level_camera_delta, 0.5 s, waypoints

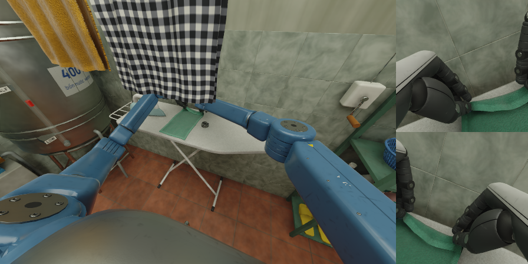R 27 526 863, -14 90 41, 40 -33 86, 0, tips 21 57 177, 30 72 178, 5 71 179, -18 70 173, -39 73 155. L -103 529 928, 39 90 19, -33 33 -89, 0, tips 21 -56 177, 30 -74 179, 5 -74 178, -18 -70 173, -39 -72 155. Camera 1460, 0 66 75, 100 0 0

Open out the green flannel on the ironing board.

R502518508501500500500t501504499i499498499m500498499r500500500l500500500 L502520507501499500500t501496499i500504499m500501500r500499500l500499500
